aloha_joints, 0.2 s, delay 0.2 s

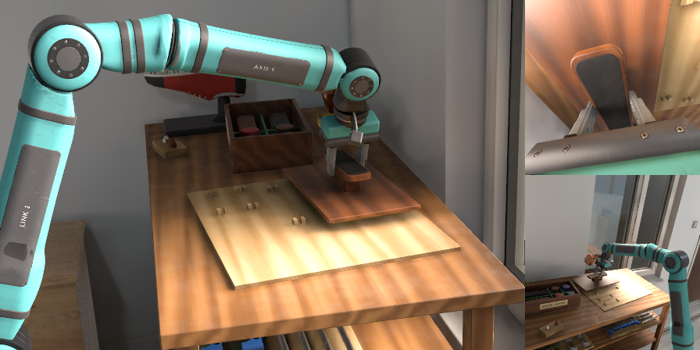R joints 20 16 90 20 74 -93, 794 -189 876, 13 31 -94, -92 39 0, 54. Base. Camera -363 -1482 1472, 56 76 -33, 79 -61 -7
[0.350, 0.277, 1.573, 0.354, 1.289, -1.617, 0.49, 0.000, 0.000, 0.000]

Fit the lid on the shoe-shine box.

[0.304, 0.248, 1.447, 0.348, 1.410, -1.508, 0.41, 0.000, 0.000, 0.000]
